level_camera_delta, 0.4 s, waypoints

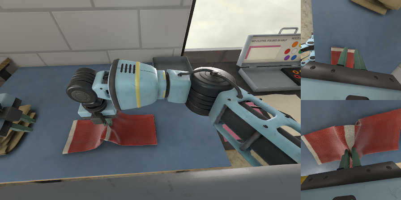R -168 432 224, -1 100 1, 100 0 9, 9. L -417 382 190, -1 98 18, -10 -18 98, 20. Base. Head -4 52. Camera 1327, 0 79 62, 100 0 0

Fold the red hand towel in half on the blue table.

R493424499498500510496 L500500500 B500500500 E500499
